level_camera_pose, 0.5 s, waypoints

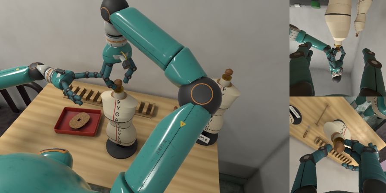R -65 433 508, 0 100 0, -88 0 -48, 30, tips 0 -24 145, 12 23 147, -12 23 147. L -182 498 547, 94 0 -35, 35 -1 94, 126, tips 0 75 146, 12 -74 147, -12 -74 146. Base. Camera 834, 3 70 71, 100 -5 0
R484608377500600500412500452030t500500500i500500500m500500500 L455624387594500465535499594126t500500500i500500500m500500500 B500500500

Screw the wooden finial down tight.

R483608377500600501504501400028i500499500 L455624387593500464536499593126 B499500500
